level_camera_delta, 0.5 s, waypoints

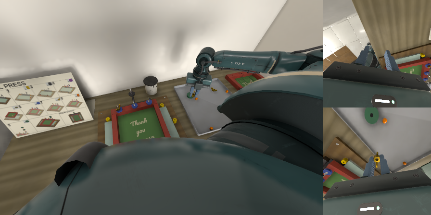R 175 428 413, 1 100 1, 98 0 -17, 17. L -449 328 -7, 0 100 -1, 24 1 97, 45. Base. Head -31 53. Camera 1364, 0 80 60, 100 0 0

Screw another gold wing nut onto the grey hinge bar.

R352480488500423500483 L500500500
